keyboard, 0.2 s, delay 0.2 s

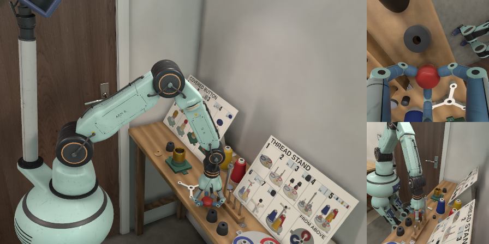R 174 1033 1073, 0 100 -1, -88 0 47, 41, tips 0 -30 133, 25 14 132, -24 13 132. Base. Camera 1051, 4 52 85, 100 -8 0

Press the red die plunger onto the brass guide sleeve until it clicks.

> a1 r41 w3 i1 l3 x15
